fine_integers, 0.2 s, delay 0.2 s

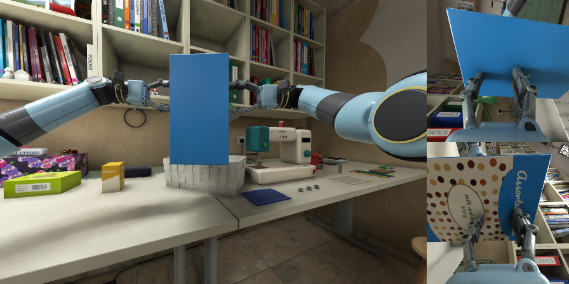R 609 166 346, -35 94 0, -1 0 100, 61. L 547 317 351, 47 -88 -5, -8 1 -100, 60. Head 23 1. Camera 171 36 217, 92 39 -2, 39 -92 0
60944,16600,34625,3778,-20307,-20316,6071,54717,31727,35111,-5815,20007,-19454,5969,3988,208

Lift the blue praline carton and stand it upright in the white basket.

62378,16827,35764,4050,-20749,-21417,5898,56989,30856,36134,-4844,19675,-19139,5640,3995,219
